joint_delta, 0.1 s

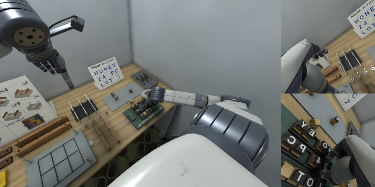R joints -10 61 -13 124 19 -69 39, 430 -391 897, -2 -27 -96, 100 -3 -1, 7, tips 16 28 124, 16 56 125, 6 45 63, -10 43 56, -22 42 51. L joints 103 12 -77 99 68 -101 82, 518 -46 1245, 0 0 -100, -100 0 0, 96, tips 15 12 123, 21 -106 124, 4 -106 125, -13 -107 122, -28 -104 102. Torso joints 779. Camera 109 -51 1490, 51 -44 -73, -65 -76 0

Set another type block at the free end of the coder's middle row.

R500501501499502501500493t500499500i500500499m500499500r500500500l500500500 L500499500498500500499500
